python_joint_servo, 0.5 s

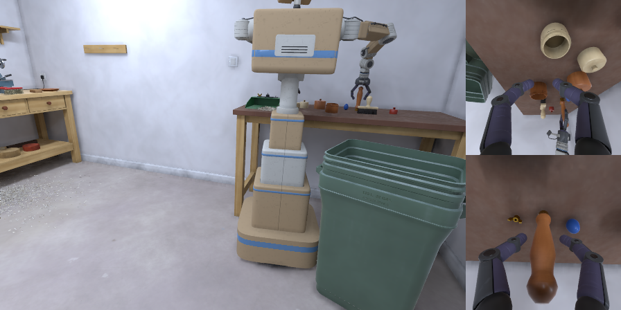R joints 97 59 -124 78 -51 2 30, 451 -514 953, 24 -4 -97, 16 99 0, 55, tips 0 -36 146, 0 36 146. L joints 94 -1 -114 87 -36 6 -2, 357 -83 990, -2 -49 -87, 100 -5 0, 31, tips 0 24 146, 0 -24 147. Torso joints 616. Base. Camera -1507 70 1116, 94 15 -32, 17 -99 2
right.servo_j([1.701, 1.030, -2.165, 1.359, -0.890, 0.037, 0.531])
right.gripper.move(0.055)
right.move_thumb(0.000, -0.036, 0.146)
right.move_index(0.000, 0.036, 0.146)
left.servo_j([1.635, -0.015, -1.994, 1.521, -0.629, 0.105, -0.037])
left.gripper.move(0.031)
left.move_thumb(0.000, 0.024, 0.146)
left.move_index(0.000, -0.024, 0.147)
torso.move(0.616)
base.move(0.000, 0.000, 0.000)

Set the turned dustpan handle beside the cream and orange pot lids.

right.servo_j([1.700, 1.031, -2.165, 1.357, -0.890, 0.039, 0.529])
right.gripper.move(0.041)
right.move_thumb(0.000, -0.028, 0.146)
right.move_index(0.000, 0.028, 0.147)
left.move_index(0.000, -0.023, 0.147)
